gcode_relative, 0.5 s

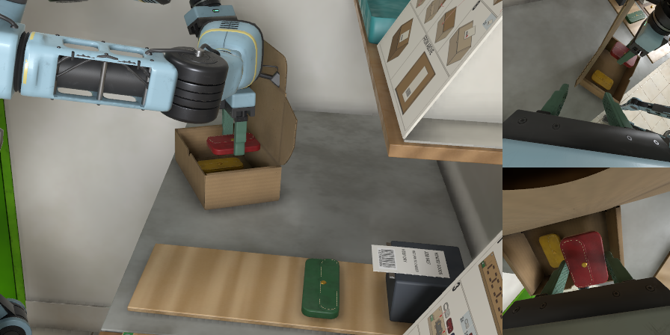R 537 -34 107, 0 -1 -100, -2 -100 1, 65. L 595 196 203, 15 -60 -78, -93 -35 9, 64. Base. Camera 78 -1292 694, 33 84 -43, 94 -35 4

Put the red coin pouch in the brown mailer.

T1 G91 G1 X-1.8 Y-3.0 Z-33.9 A0.0 B0.0 C0.0 S61.4
